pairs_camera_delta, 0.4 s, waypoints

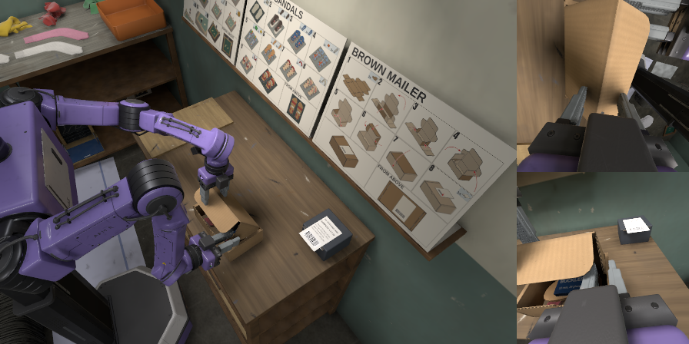R -78 198 1048, 76 -26 60, 61 60 -51, 22. L -137 74 1086, -13 70 70, -79 35 -50, 58. Base. Camera 1884, -1 -62 -78

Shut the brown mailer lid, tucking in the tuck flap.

R: position x=+10 y=+31 z=-34 rotation rx=-2.9 ry=+4.2 rz=+7.8 grip=+5 | L: position x=-1 y=+1 z=+0 rotation rx=+0.5 ry=+0.4 rz=-0.3 grip=-1 | base forward=+0 left=+0 turn_left=+0.0
